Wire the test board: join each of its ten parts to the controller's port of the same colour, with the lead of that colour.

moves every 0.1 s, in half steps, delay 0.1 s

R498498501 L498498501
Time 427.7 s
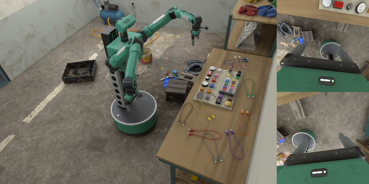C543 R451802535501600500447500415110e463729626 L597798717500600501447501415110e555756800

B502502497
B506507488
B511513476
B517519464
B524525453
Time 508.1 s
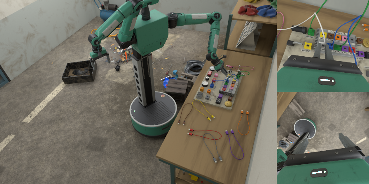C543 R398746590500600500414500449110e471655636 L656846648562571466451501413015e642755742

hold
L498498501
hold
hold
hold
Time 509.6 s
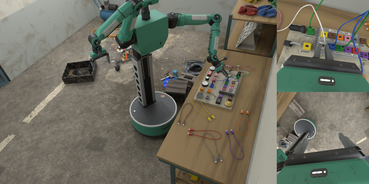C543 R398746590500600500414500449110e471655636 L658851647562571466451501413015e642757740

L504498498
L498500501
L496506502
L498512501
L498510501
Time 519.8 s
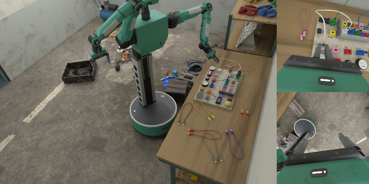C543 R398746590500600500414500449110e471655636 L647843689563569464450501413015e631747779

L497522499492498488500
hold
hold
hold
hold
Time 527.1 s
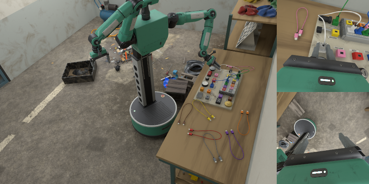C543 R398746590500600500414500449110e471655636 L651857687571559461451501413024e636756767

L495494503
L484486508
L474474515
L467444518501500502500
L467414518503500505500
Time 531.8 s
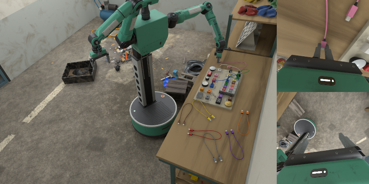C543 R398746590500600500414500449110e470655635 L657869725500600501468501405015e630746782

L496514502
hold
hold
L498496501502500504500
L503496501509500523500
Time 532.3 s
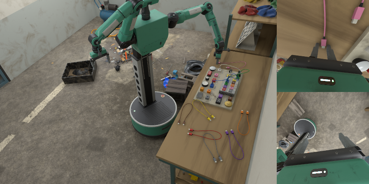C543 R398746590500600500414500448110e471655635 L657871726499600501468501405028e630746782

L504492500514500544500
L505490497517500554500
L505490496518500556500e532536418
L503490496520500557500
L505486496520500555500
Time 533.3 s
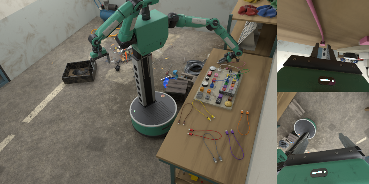C543 R399746590500600500414500448110e470655636 L660868725427564525468501405028e639769744

hold
hold
hold
L506502499500492500500
L511502499500484500487
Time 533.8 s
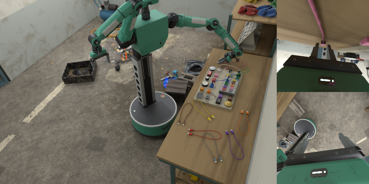C543 R398746590500600500414500449110e470655636 L660868725427564525468501405028e639770743

L506502499500486500500
hold
L498498501
L498498501499500498500
L498502501
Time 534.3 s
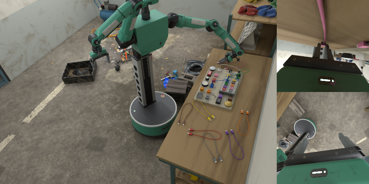C543 R398746590500600500414500449110e470655636 L662869725425564520476501403016e638772742

L498504501
L498506501
L496506502
L496506502
hold
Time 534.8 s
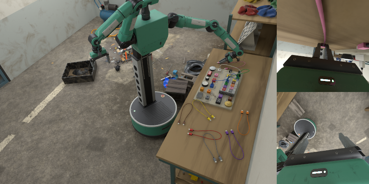C543 R398746590500600500414500449110e471655636 L662870725426564519476501403016e638773742

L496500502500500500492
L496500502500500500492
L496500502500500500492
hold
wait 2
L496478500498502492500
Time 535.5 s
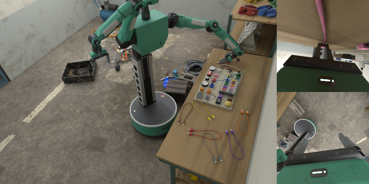C543 R398746590500600500414500449110e471655636 L662870725425564519476501403015e638773741

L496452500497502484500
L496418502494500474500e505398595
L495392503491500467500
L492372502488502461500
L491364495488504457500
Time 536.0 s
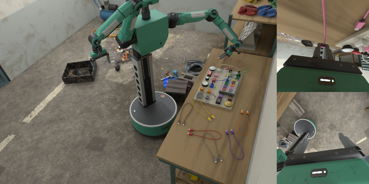C543 R398746590500600500414500449110e470655635 L662852725441579516475501403016e638754761

L481370474487506453500
L471386448485508450492
L455418415484512448493
L443450390483514450493
L436472375482516453500
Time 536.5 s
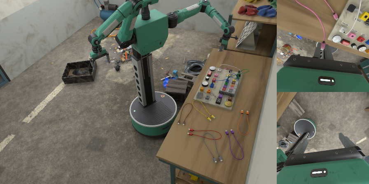C543 R398746590500600500414500449110e470655635 L655824711484598507468501405015e626743788

L435484374483516455500
L436492375480516454500
L439504381477516451500
L453544407474512450500
L469584435474508450500e532526427
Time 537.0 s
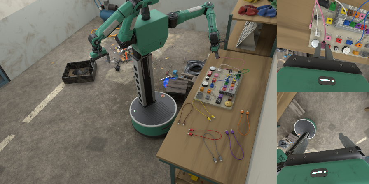C543 R398746590500600500414500448110e471655635 L639823679527596488455501411015e633745777

L484602466477506456500e523536436
L494600487480504463500e517538448
L497590504485502474500
L500566504489502481500
L499538503495500489500
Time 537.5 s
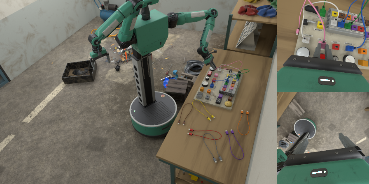C543 R398746590500600500414500448110e471655636 L636847672554578470451500413015e638754762

L499512503497500495500
L499500503
hold
hold
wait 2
L498500501
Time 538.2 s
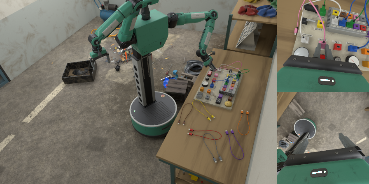C543 R398746590500600500414500449110e471655636 L636851672557576468451500413015e638757759

hold
L498498501
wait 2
L498514501
L499528498
L506524495
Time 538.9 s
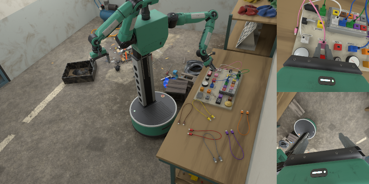C543 R398746590500600500414500448110e471655636 L636852672557576468451500413015e638757759

L514508491
L514498491
L510496493
L504498498
L500500500
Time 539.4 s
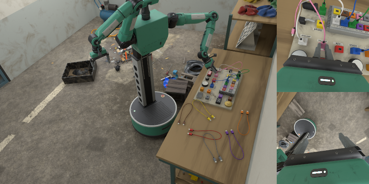C543 R398746590500600500414500448110e471655636 L639855670557576468451500413015e639759757

L498508501
L496512502
L496510502
hold
hold
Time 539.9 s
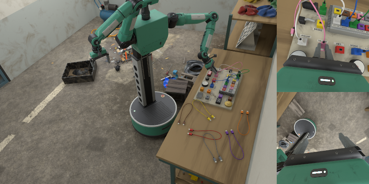C543 R398746590500600500414500448110e471655636 L639857670558575468451500413015e639760756

hold
L496512502
L496518502
L496524502
L496530502
L496530502
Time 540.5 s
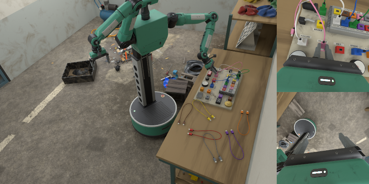C543 R398746590500600500414500448110e471655635 L640857670559574468451501413015e639760755

hold
hold
hold
hold
L492522506
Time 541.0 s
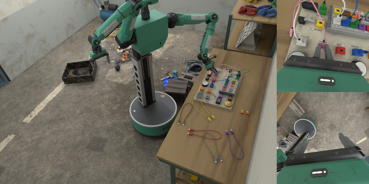C543 R398747590500600500414500448110e471655635 L640858670559574468452500413015e639761755

L492524506
hold
hold
hold
L489496505
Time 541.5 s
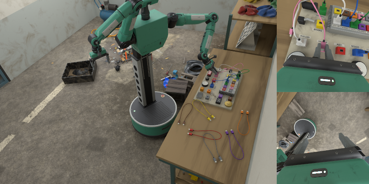C543 R398747590500600500414500449110e471655635 L640859670559574467451500413015e639761754

L489472505
L495458503e501476515
L492462506
L483472510
L478480510
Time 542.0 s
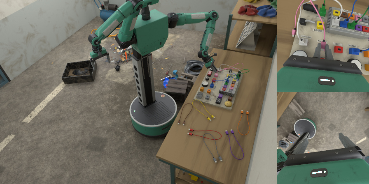C543 R398746590500600500414500448110e471655636 L639853671557576468451500413015e638758758

L486488507
hold
hold
hold
L494444501510500515500
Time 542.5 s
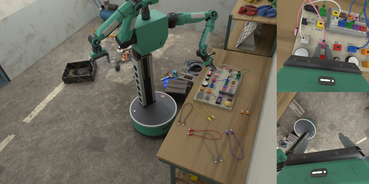C543 R398746590500600500414500449110e471655636 L636850672557576468451500413015e638757759

L491388504520500533500
L494366520522500542500
L502380541522500542500
L515424577520500537500
L528472609516500530500
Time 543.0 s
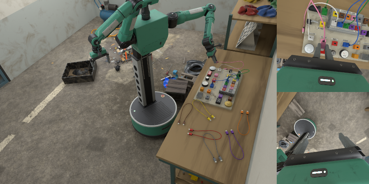C543 R398746590500600500414500449110e471655636 L636827676535592481452501413015e634746773

L533506626512500525500e443484598
L534522628509500520500e445490588
L533534624510500517500e447492570
L531544616510500515500
L524570597510500515500
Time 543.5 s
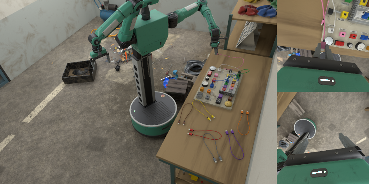C543 R398746590500600500414500449110e471655636 L645827707513599492451500413015e620742797

L517594572509500514500
L511612541507500510500
L503616516505500506500
L497608504
L496592502502500504500
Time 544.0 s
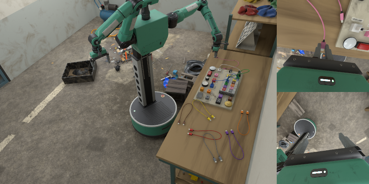C543 R398746590500600500414500449110e471655635 L650853723502600499451500413015e623742793

L496568502
L498548501501500502500
L498526501
hold
hold
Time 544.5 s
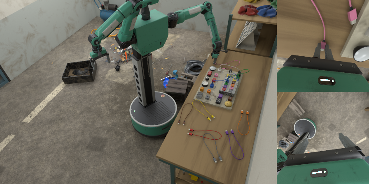C543 R398746590500600500414500448110e471655635 L650870724500600501451500413015e629746783

hold
L500500500500500500500
hold
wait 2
L498498501
hold
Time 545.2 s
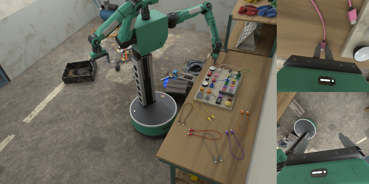C543 R398746590500600500414500449110e471655635 L650870724500600500451500413015e629746783

hold
hold
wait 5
L498498501500500500515
L497502499
hold
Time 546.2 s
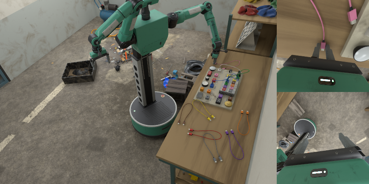C543 R398746590500600500414500448110e471655636 L650870724500600500451500413029e629746783

L497500499
L498496501507500510500
L499494503518500529500
L500492500526500545500
L499490498527500551500
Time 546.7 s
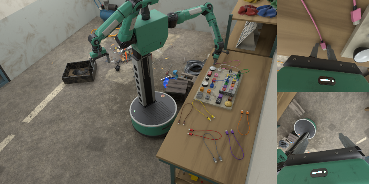C543 R398746590500600500414500449110e471655635 L650870724486599509451501413030e631747780

L498490496528500553500
L497490499529500552500
L497490499529500551500
L498490501529500551500
L500492500524500542500
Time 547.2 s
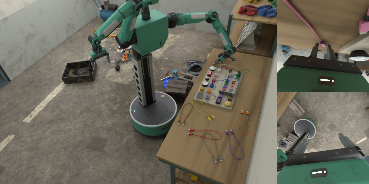C543 R398746590500600500414500448110e471655636 L650868724443576532451501413030e639757758

L497496499513500523500
hold
L497496504
hold
L496474502500496500500e502480508
